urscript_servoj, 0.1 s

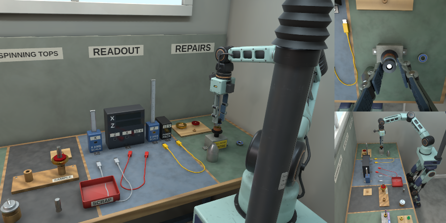R joints 62 60 73 81 123 -81 -4, 552 -220 151, -1 0 -100, 28 -96 0, 36. Torso joints 403. Base. Camera -348 456 621, 84 -39 -38, -41 -91 3
servoj([1.0838, 1.0402, 1.2819, 1.4199, 2.1483, -1.4082, -0.0771])
rq_move(188)
set_torso([0.403])
set_base([0.000, 0.000, 0.0000])

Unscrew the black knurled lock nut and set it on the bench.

servoj([1.0659, 0.9871, 1.2050, 1.4199, 2.2219, -1.3609, 0.3660])
